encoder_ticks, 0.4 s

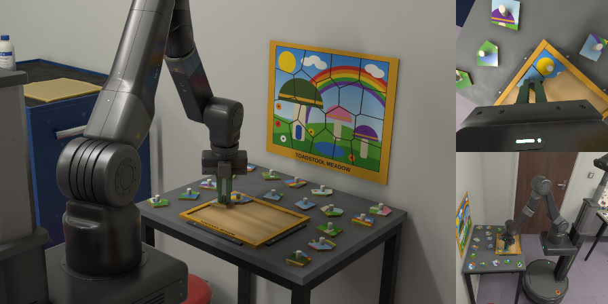R joints -18 44 102 7 27 -32, 500 88 832, 10 9 -99, 68 -73 0, 10. Torso joints 458. Base. Camera -597 -908 1454, 70 63 -32, 67 -74 1
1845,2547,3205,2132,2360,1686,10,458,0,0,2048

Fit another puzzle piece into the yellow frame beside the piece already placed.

1843,2555,3201,2132,2356,1688,27,458,0,0,2048
